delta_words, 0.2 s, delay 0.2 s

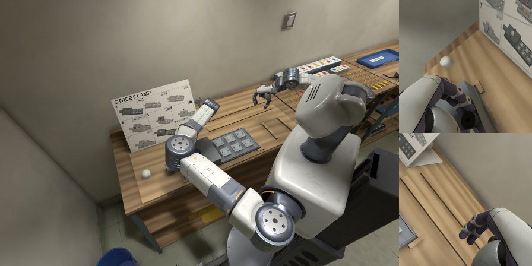R 309 674 844, 0 100 0, -71 0 71, 42, tips 15 18 124, 24 75 126, 6 75 125, -10 40 66, -21 39 60. L -72 762 671, 0 100 1, 91 0 42, 20, tips 14 -27 125, 24 -62 125, 7 -62 125, -10 -43 56, -22 -42 51. Base. Camera 854, -3 72 69, 100 4 0

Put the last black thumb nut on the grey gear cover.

R right 0 close 1t500500500i500500500m500500500r500500500l499500499 L down 2 close 15t502490497i499506499m500504498r500500500l500500500 B500500500
